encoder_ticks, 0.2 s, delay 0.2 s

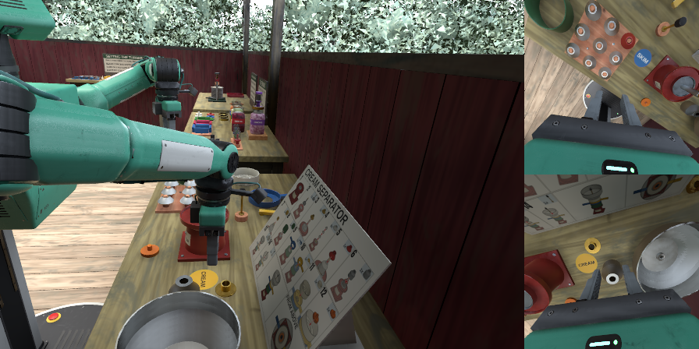R joints 120 46 -125 114 -75 72 -118, 526 -235 138, -1 -1 -100, -5 -100 1, 41. L joints 120 58 -96 134 115 -94 102, 380 229 263, 0 0 -100, 44 -90 0, 35. Torso joints 499. Base. Camera 533 -791 537, 15 92 -37, 99 -13 6
3413,2568,629,3341,1190,2868,706,41,3418,2712,960,3570,3362,980,3205,35,499,0,0,2048

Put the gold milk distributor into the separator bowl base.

3301,2463,615,3264,1134,2771,763,41,3417,2713,960,3571,3361,981,3205,35,500,0,0,2048
